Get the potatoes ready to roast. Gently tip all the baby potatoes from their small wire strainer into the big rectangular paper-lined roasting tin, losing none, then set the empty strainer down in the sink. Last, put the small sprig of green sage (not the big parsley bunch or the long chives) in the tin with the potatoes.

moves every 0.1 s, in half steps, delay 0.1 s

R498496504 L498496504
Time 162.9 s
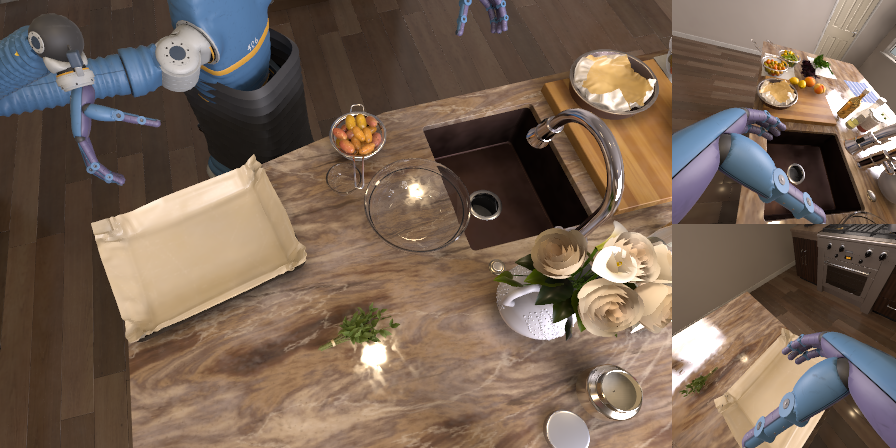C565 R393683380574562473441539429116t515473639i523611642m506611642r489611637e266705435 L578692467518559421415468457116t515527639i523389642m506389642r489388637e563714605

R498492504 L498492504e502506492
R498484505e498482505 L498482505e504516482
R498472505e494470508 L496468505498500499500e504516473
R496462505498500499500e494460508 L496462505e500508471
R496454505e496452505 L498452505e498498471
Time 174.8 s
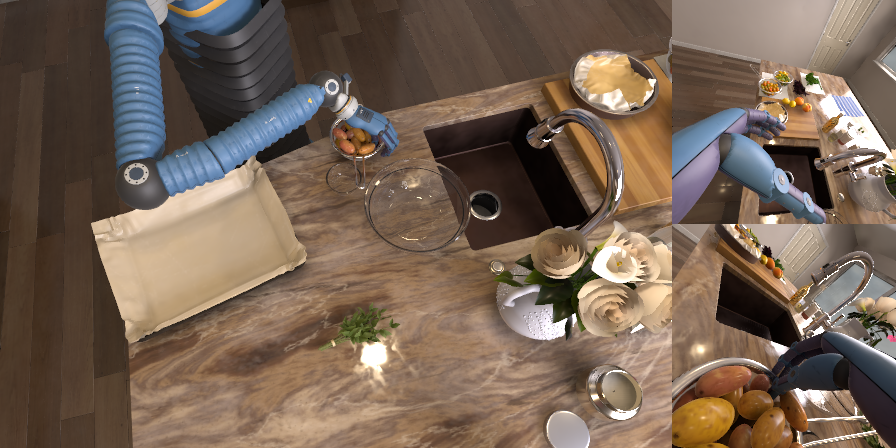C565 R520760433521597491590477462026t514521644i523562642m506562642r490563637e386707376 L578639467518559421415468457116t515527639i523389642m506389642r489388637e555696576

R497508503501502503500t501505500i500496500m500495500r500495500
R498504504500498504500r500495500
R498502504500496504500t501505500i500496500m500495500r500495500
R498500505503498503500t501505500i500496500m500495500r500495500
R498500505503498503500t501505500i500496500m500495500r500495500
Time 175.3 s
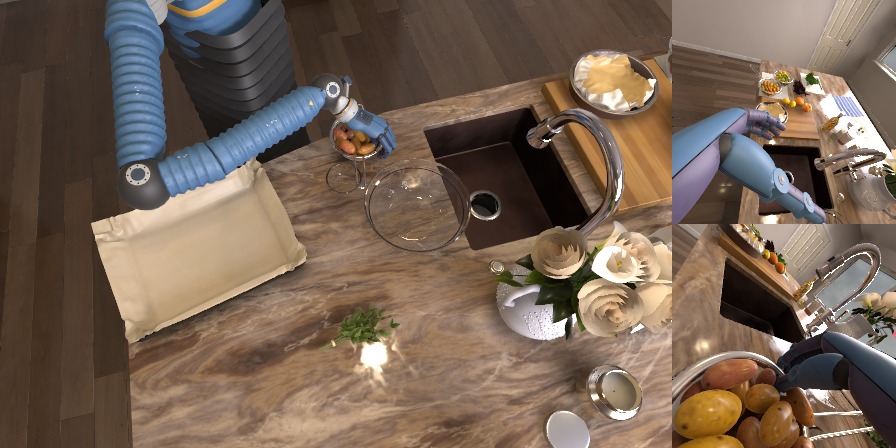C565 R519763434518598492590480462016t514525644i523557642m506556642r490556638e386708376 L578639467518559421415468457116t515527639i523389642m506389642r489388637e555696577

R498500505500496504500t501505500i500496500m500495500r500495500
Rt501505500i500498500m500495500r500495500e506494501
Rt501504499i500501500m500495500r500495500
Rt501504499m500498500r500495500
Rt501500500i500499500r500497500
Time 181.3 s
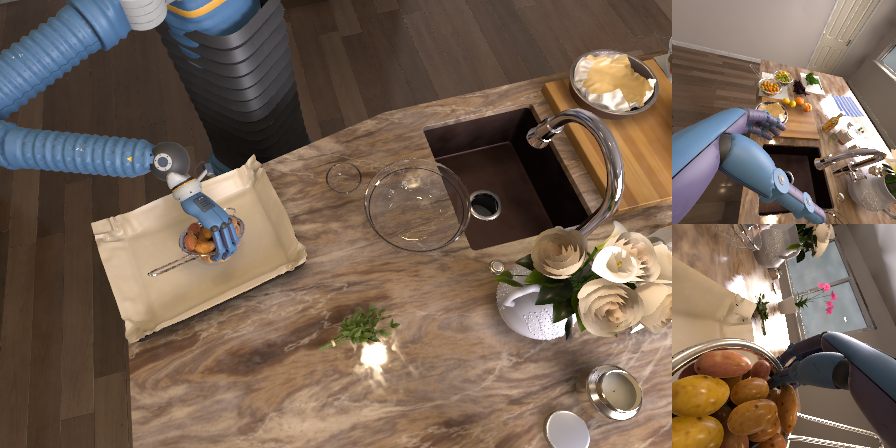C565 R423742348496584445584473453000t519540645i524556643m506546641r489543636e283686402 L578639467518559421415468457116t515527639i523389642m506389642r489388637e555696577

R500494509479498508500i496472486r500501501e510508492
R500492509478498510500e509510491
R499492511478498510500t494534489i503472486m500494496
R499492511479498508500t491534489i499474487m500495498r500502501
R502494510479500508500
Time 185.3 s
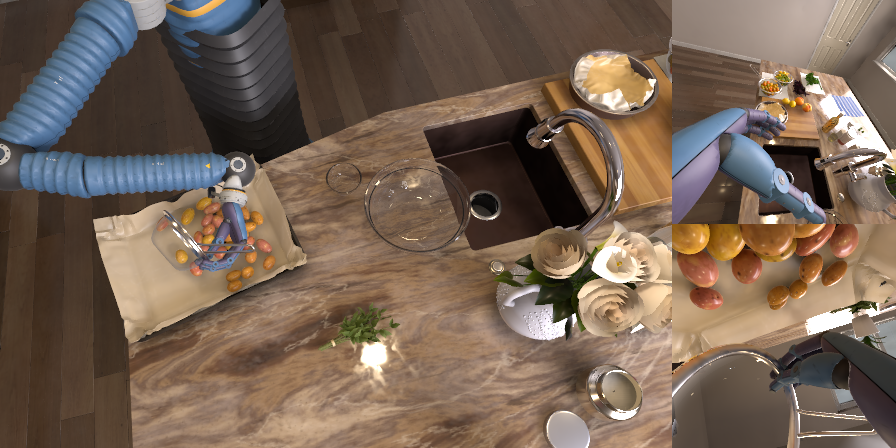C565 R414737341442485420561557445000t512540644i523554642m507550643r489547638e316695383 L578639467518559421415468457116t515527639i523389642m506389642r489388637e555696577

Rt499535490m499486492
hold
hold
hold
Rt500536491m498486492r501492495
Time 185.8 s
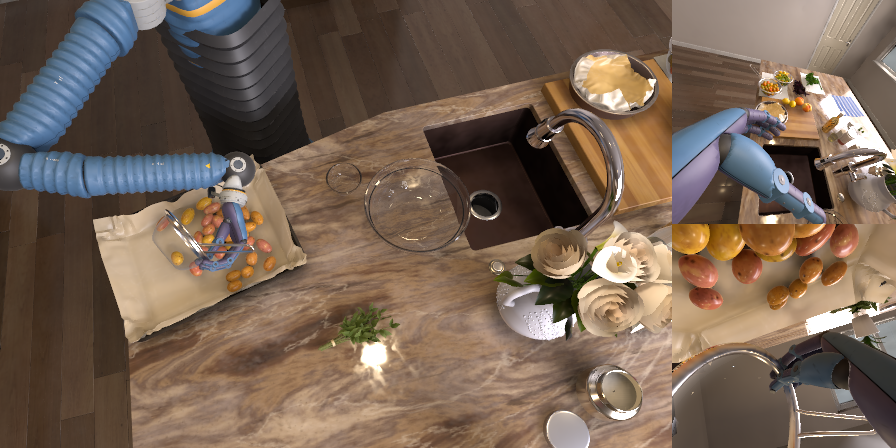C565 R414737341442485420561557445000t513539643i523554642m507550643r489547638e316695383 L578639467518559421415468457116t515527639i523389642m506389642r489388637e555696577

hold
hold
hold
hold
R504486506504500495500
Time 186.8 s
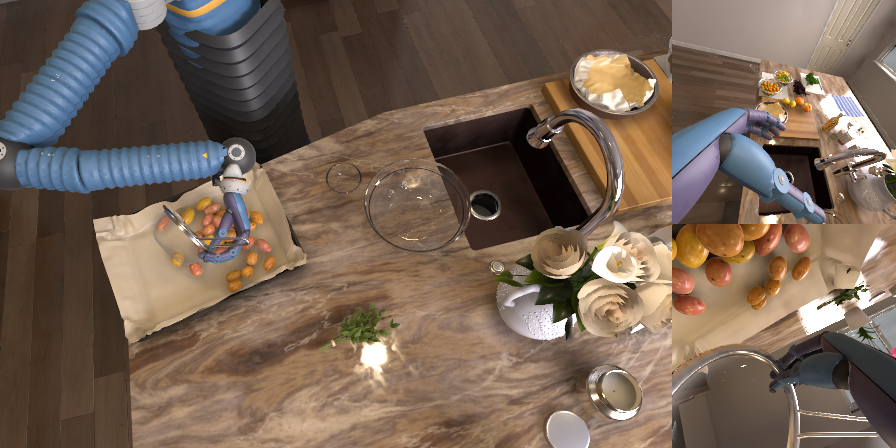C565 R419730344439504421569553450000t513540644i522554642m506550643r489546637e317693383 L578639467518559421415468457116t515527639i523389642m506389642r489388637e555696577

R546458534522506471500t501535490m499486492
R559466540522506471500e543492482
R569474547522506471500e557492480
R577480553522506471500e565492479
R580484556522506471500e564502481
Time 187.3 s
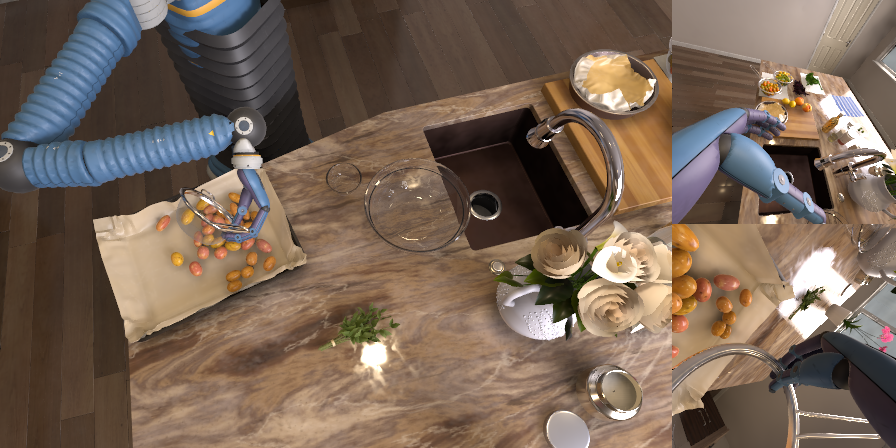C565 R434724354441537428579542456000t513540644i523554642m506550642r490545637e326691380 L578639467518559421415468457116t515527639i523389642m506389642r489388637e555696577

R580482556520506470500e563500483
R582484557522506471500
R583484558522506471500
R585486559522504471500
R585488559520504472500
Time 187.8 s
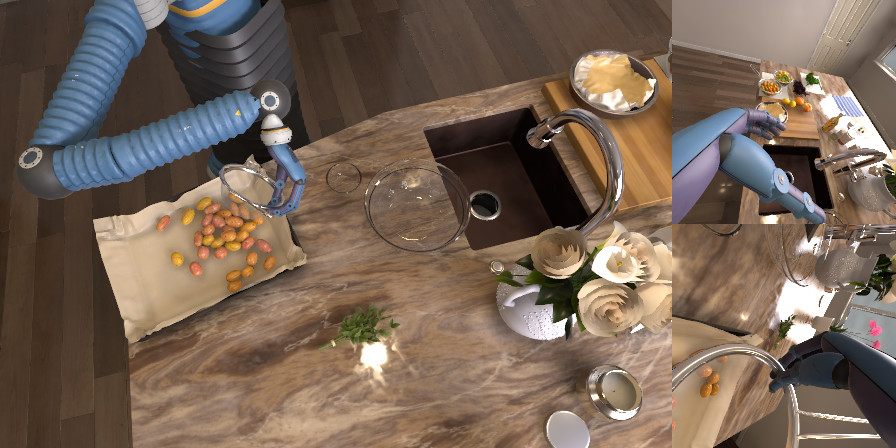C565 R457723369451565442587528458000t513540644i523554642m506550642r490545637e344691375 L578639467518559421415468457116t515527639i523389642m506389642r489388637e555696577

R585490559519504473500t502536490
R586492561518504475500e569502494
R586494561517504477500
R587494560517504477500
R586498561516504479500
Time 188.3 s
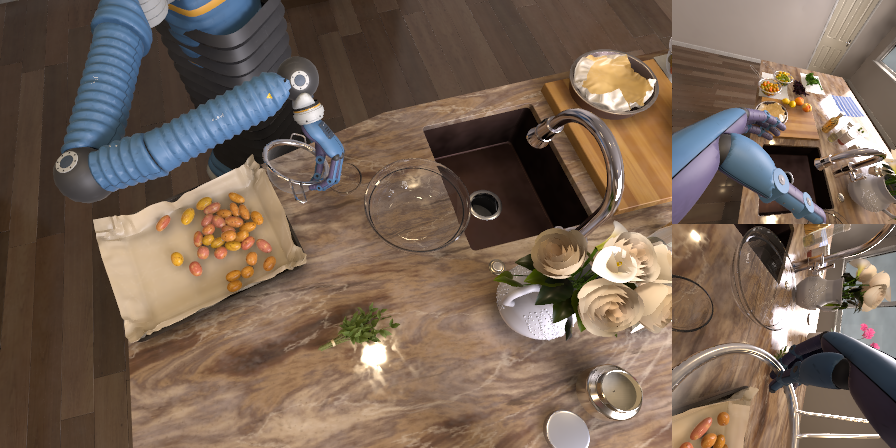C565 R482722385467584456590514459000t513540644i523554642m506550642r490545637e363692373 L578639467518558421415468457116t515527639i523389642m506389642r489388637e555696577

R587498560514504480500
R587500560513502482500e574514506
R587500560513502482500e577514509
R586498561513502482500e578518512
R586500561513504482500e575524514
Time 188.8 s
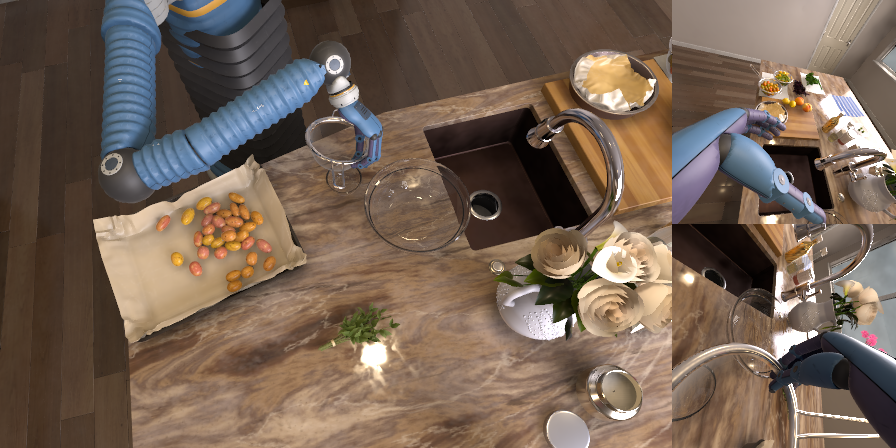C565 R506724401481593469590504457000t513540644i523554642m506550642r490545637e383695375 L578640467518559421415468457116t515527639i523389642m506389642r489388637e555696577

R586498561514504480500t503536490e573522518
R586498561513502482500e572520520
R584506561513502482500e571524522
R585504559513504482500e571526524
R589502556513504482500e574528530
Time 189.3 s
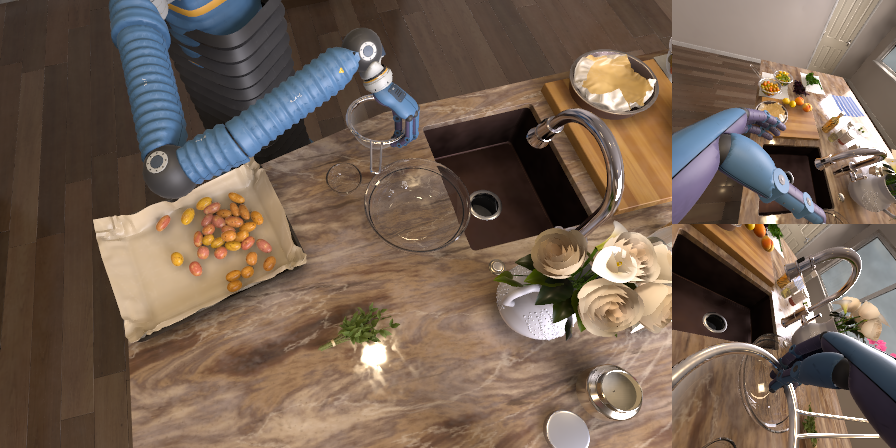C565 R531726417497598481588494454000t514540644i523554642m506550642r490545637e403700380 L578640467518559421415468457116t515527639i523389642m506389642r489388637e555696577

R590506554512502483500e574526531
R592510549509504484500e573522533
R595516543508504488500
R599518534507504490500
R599522528504506491500
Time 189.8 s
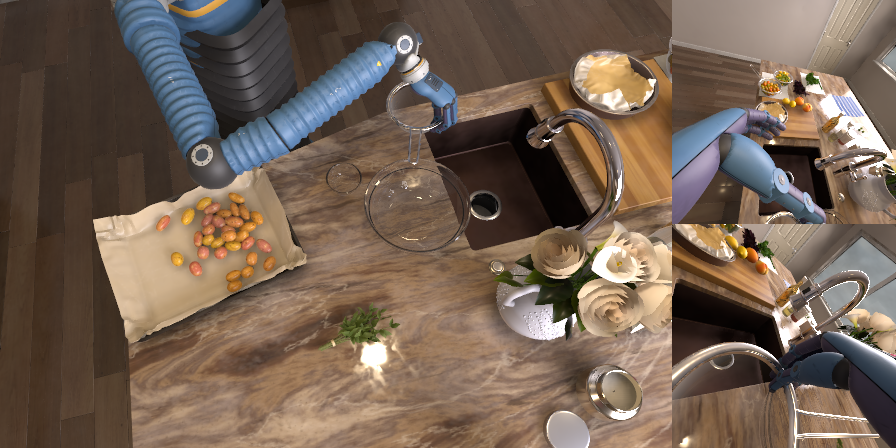C565 R557729430508599491586488450000t514540644i523554642m506550642r490545637e423706388 L578639467518559421415468457116t515527639i523389642m506389642r489388637e555696576

R599528519502506495500
R601530515502506496500e578512556
R601532511499506497500e576510559
R600532506499506497500t504536491i497478489m499486492r501491495e578508564
R599536506498506499500e578508569
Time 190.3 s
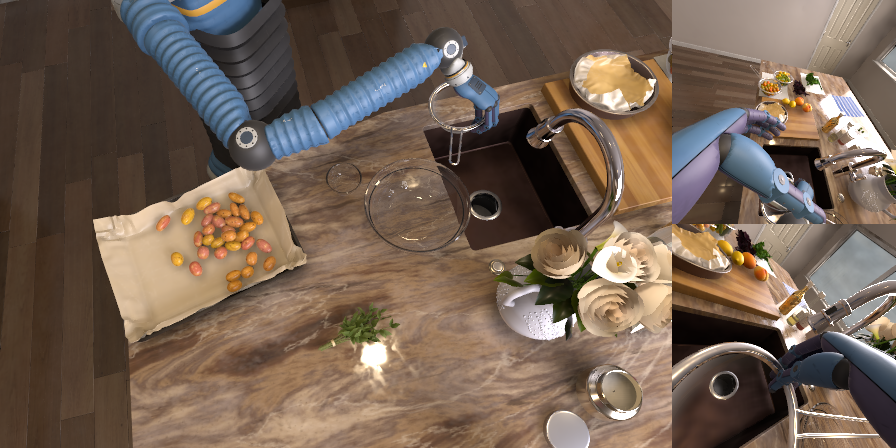C565 R585738434511599493582487445000t514540644i523554642m506550642r490545637e444709402 L578639467518558421415468457116t515527639i523389642m506389642r489388637e555695576

R599534504498506499500e580506576
R601534505499506497500i494481491m501489493e580508585
R599534504499506497500e579500591
R589546503498506499500
R574558501496506498500
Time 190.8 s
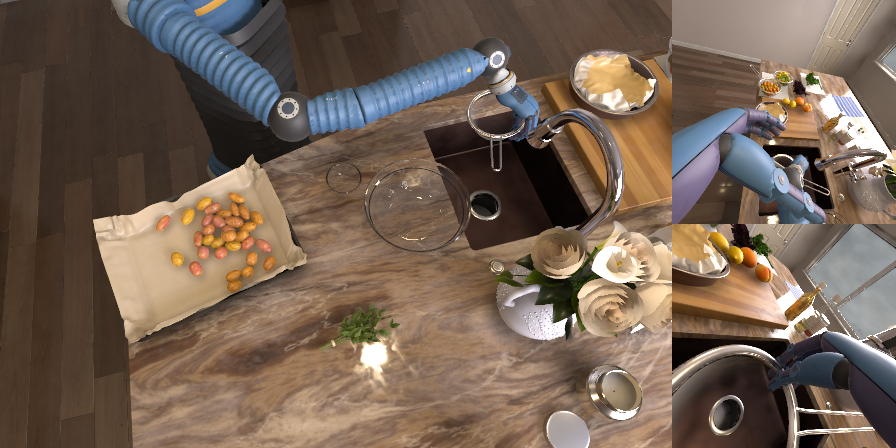C565 R612748435510599493579487440000t516540644i526554643m505549642r490546637e464710422 L579639468518558421415468457116t515527639i523389642m506389642r489388637e555695576

R554570498i494480490m500487493r500491494
R534578493499502497500
R513586491
R501586489e507538532
R496588489e506538531 L495496498
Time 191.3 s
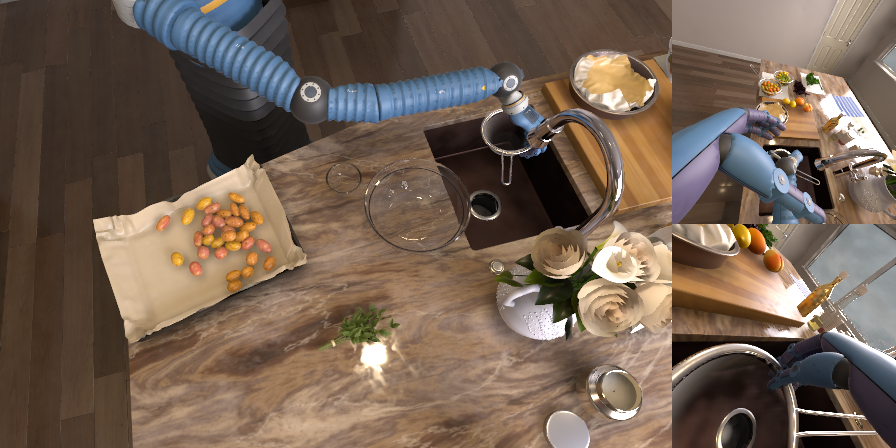C565 R624770435510599492578487438000t516540644i525554643m506549642r489545636e475716439 L579639468518558421415468457116t515527639i523389642m506389642r489388637e555696576

R497586492e508538536
R498588495e510538544
R499586493e511536547
R498584495e514532555
R496584494t501536489i494479489m499487492e517524558
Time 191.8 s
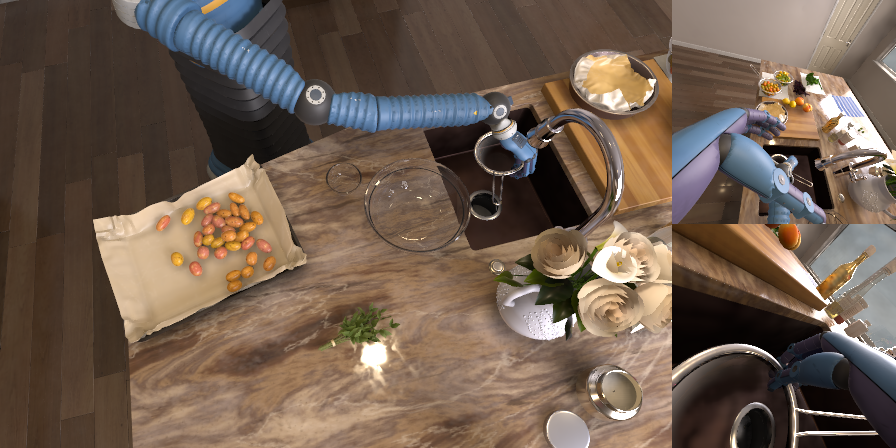C565 R624794433511599492578486439000t516540644i525554643m506549642r489545636e476726445 L579639468518558421415468457116t515527639i523389642m506389642r489388637e555696576

R495564496e519510555
R495548498e518510552
R495534498t500535490i496477488m499487493e515510553
R494528499
R494524499
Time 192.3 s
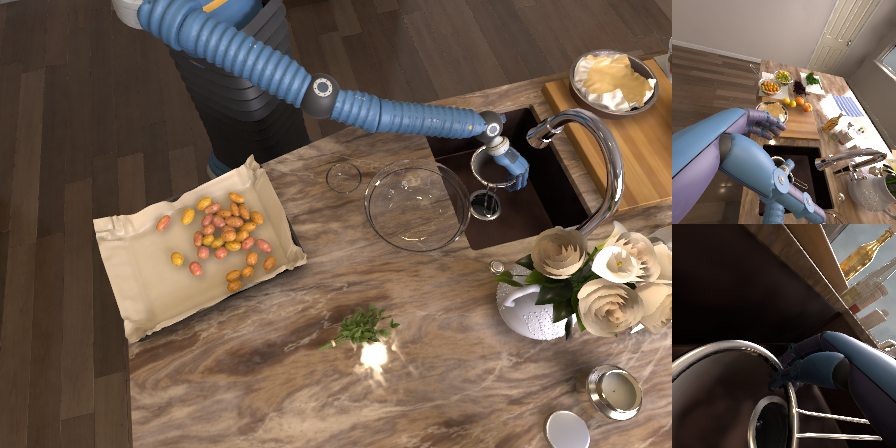C565 R624811432511599492578486438000t516540643i526554642m505548641r489544636e479730454 L578639468518558421415468457116t515527639i523389642m506389642r489388637e555696576

R493520501i493481491m500489494r502491495
R493510501
R491498500498500499500
Rt501536491i493479489r500492495
hold
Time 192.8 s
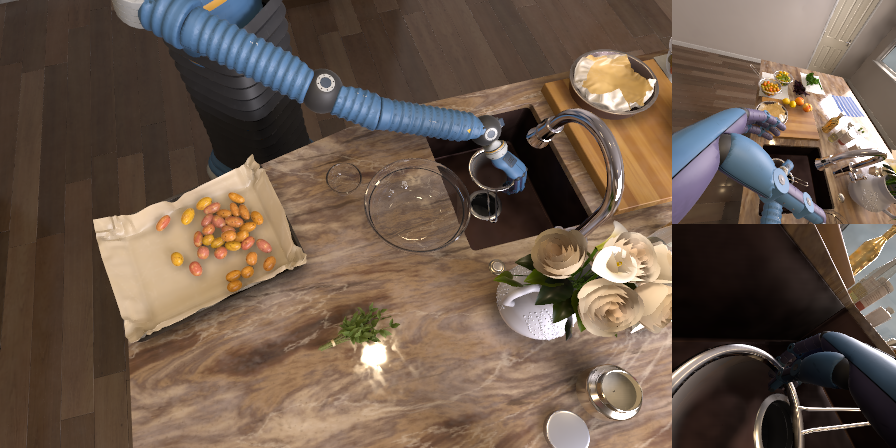C565 R624814432511599491578486439000t515540643i526554642m505549641r490545636e480732459 L578639468518558421415468457116t515527639i523389642m506389642r489388637e555696576

R493498501t501527495i496483493m500491496r500494496
R496498500t500509499i500494498m500497499r501499499
R496498498t500499500i501500500m501500500r501501501
R496496498499500497500i501500500m500501500r501502501
R497494497t500500499i501500500m500501500
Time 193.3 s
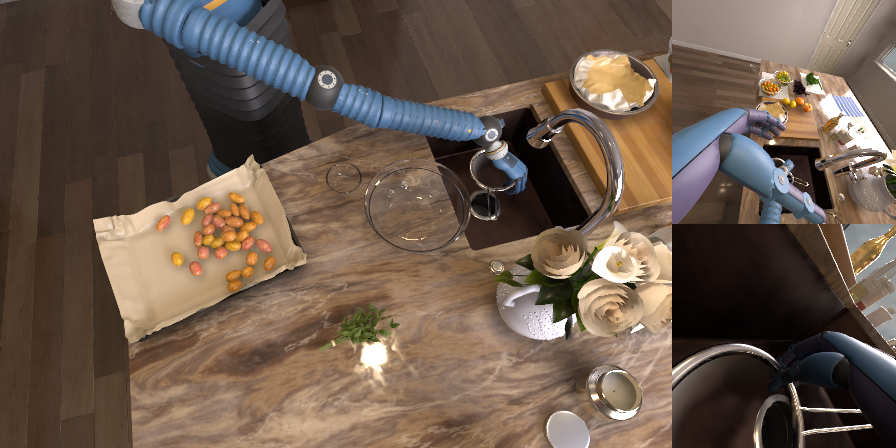C565 R625815431511599491578486439000t515538643i524556643m505549642r490545636e481731462 L579639468518558421415468457116t515527639i523389642m506389642r489388637e555696576

R497494497t499500500i501500499m500501499r500502500
Rt500498500i501502499m500503499r500503500e524488568
Rt500491501i500505499m500507500r500507500
Rt500485501i499509499m500512500r500512501
R487492500t500480501i498511500m501512501r499512501
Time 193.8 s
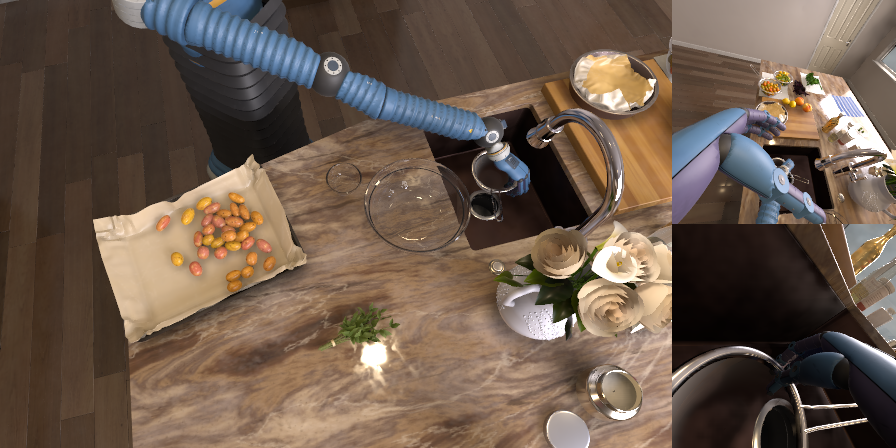C565 R627815431511599491578485439010t515532644i526560642m505555642r490552637e485729471 L579639468518558421415468457116t515527639i523389642m506389642r489388637e555695576

Ri498507500r499511501
Rt500495500i499502500m501503500
R486488502i499499500r500504500e497504492
R487472500i500498500e485506451
R487454500i500498500
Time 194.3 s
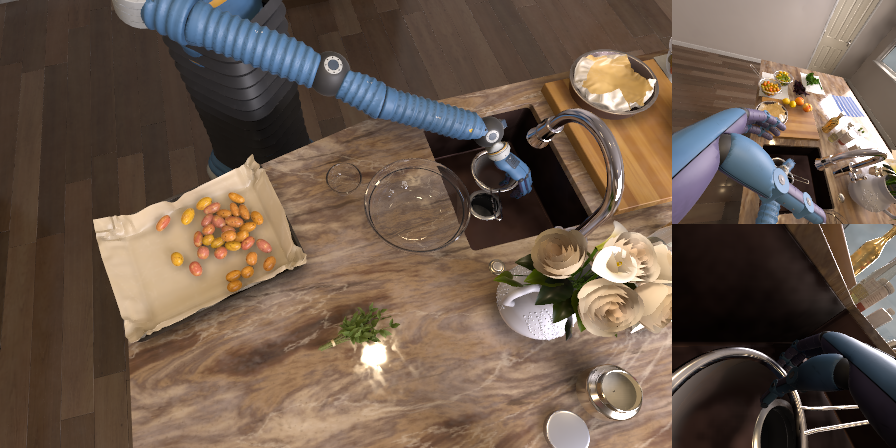C565 R627814431511599490578485439034t515517644i523568642m506565642r489565638e485729472 L579639468518558421415468457116t515527639i523389642m506389642r489388637e555695576

R487440499i500498500
R490430502t499497500i500501500m500503500r500503500
R489420510t499495499i500504500m500505500r500505500
R485412518
R482402520t500497500e492464455
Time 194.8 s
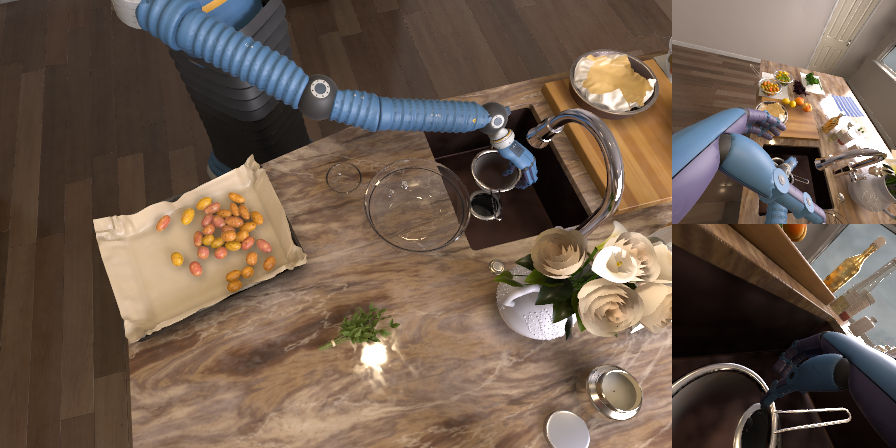C565 R625798432512599490577485439038t515515644i523569642m506569642r490569638e478727450 L578639468518558421415468457116t515527639i523389642m506389642r489388637e555696576

R482394520
R481392522
R480392524
R478392523e496456476
R473394521t500498499i500502500m500502500r500502500e494456475
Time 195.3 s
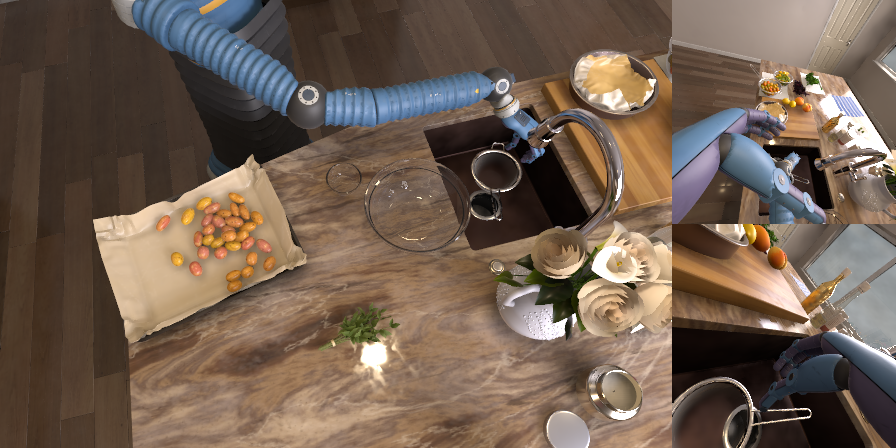C565 R621771438512599490577484439043t515512644i523570642m506570642r490570638e473717436 L578639468518558421415468457116t515527639i523389642m506389642r489388637e555696576

R460396519500504500500t500498499e486464469
R446404517499506497500t500498500e479468460
R431414512497508497500t500498500e470472451
R420426507495510496500e462478448
R409438502495512496500e457484445
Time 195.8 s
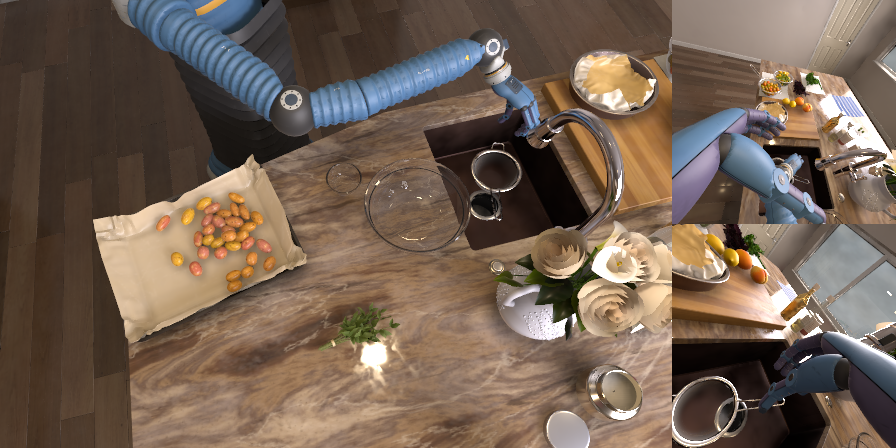C565 R608746442514598487574481435046t515511644i523572642m506572642r490572638e466706423 L578639468518558421415468457116t515527639i523389642m506389642r489388637e555696576

R402452499495514496500e452490445
R397462495495514496500
R396464487493514497500
R397468475495514498500
R400474463495514498500e441496451
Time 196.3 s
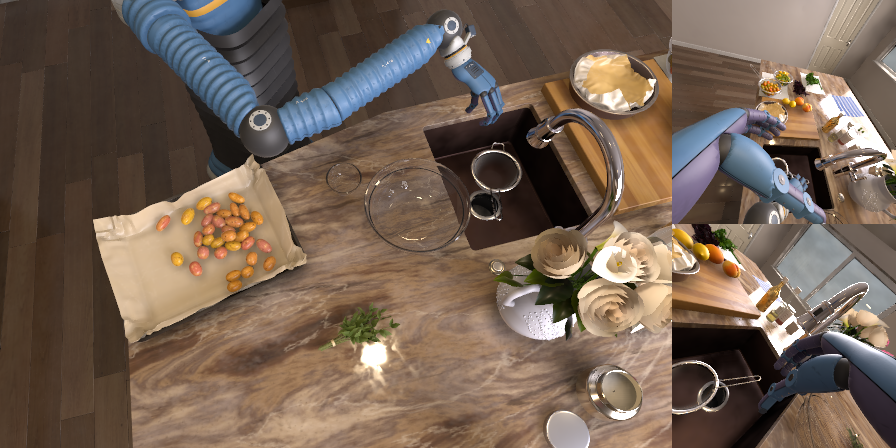C565 R581735440518596480564473428046t515511644i523572642m506572642r490572638e451703407 L578639468518558421415468457116t515527639i523389642m506389642r489388637e555696576

R406482450496512498500e437496451
R413486440498512499500e430498450
R421494427500510500500e430504455
R430500417500508500500e424502454
R437502412499506502500
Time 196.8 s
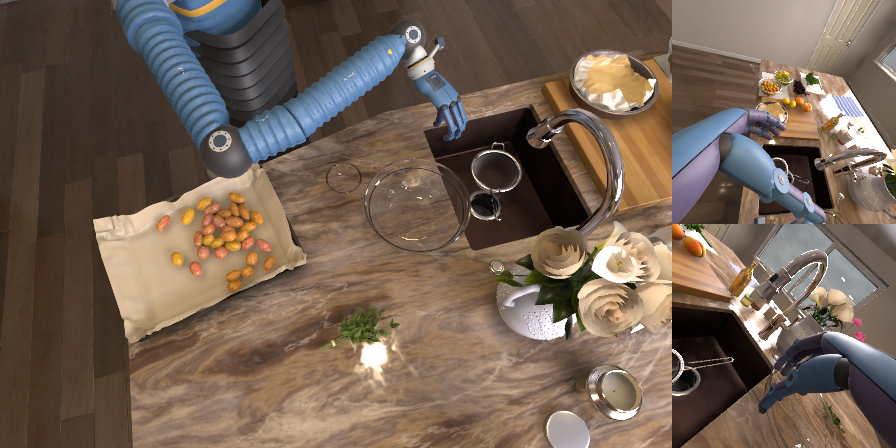C565 R558731424518595476556470423046t515511644i523572642m506572642r490572638e432702392 L578639467518558421415468457116t515527639i523389642m506389642r489388637e555696576

R442504410499506502500
R444506411500506500500e427502467
R444506411502506501500
R444504411
R444504411499504502500e431502477
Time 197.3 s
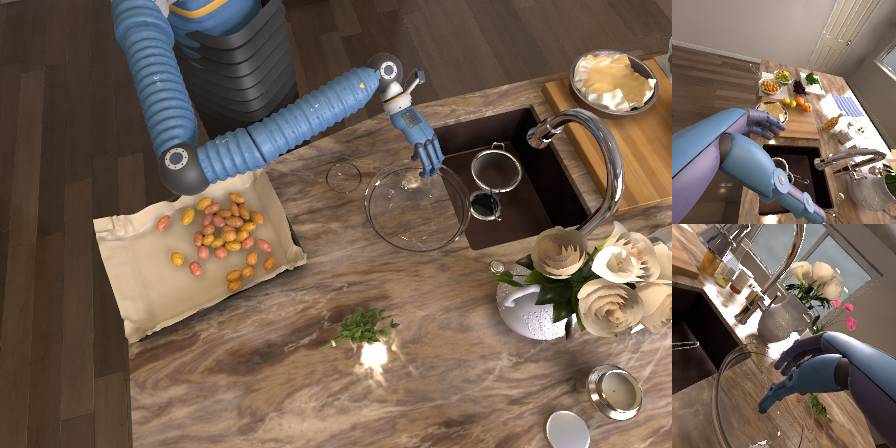C565 R543733400517596475552470420046t515511644i523572642m506572642r490572638e410702382 L578639467518559421415468457116t515527639i523389642m506389642r489388637e555696576

R444504411500506500500e432496480
R444504411500506500500
R444504411500506500500
R446506411
R446506411500504500500e439496490
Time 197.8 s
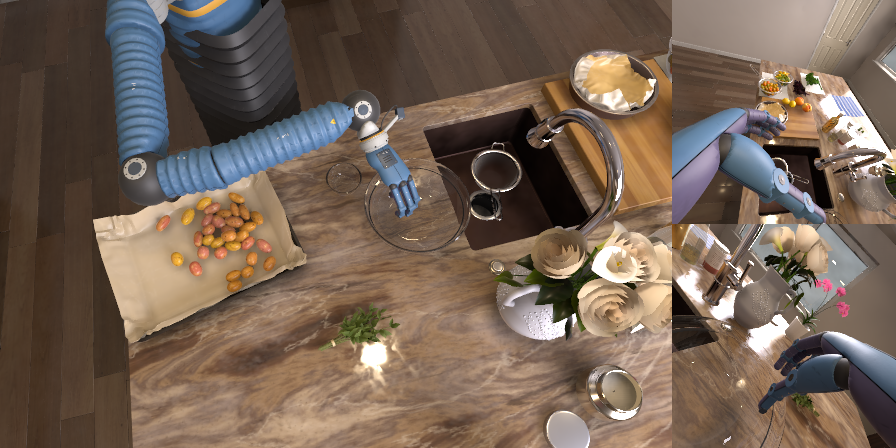C565 R528736375515596475548471417046t515511644i523572642m506572642r490572638e390702376 L578639467518559421415468457116t515527639i523389642m506389642r489388637e555696576

R444504411500506500500
R444502411500506500500
R444504411500504500500
R444504411500506500500e449496496
R444504411500506500500e457494498
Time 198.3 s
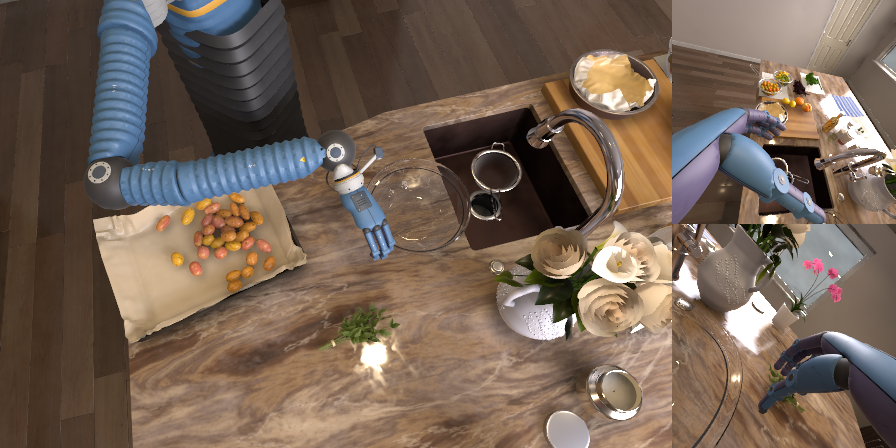C565 R513738350514596475545471415046t515511644i523572642m506572642r490572638e372702374 L578639467518559421415468457116t515527639i523389642m506389642r489388637e555696577

R446502411500506500500e459494499
R446506411
R446504411500504500500
R443504412500506500500
R446502416500506500500
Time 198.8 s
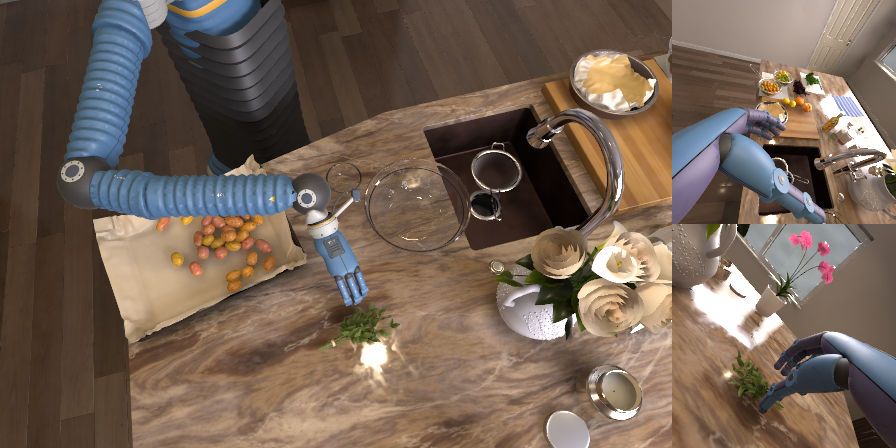C565 R498741325512596475541472413046t515511644i523572642m506572642r490572638e359700374 L578639467518559421415468457116t515527639i523389642m506389642r489388637e555696577

R450502422e478494501
R463502441500502500500
R475498462
R490496484498502499500
hold
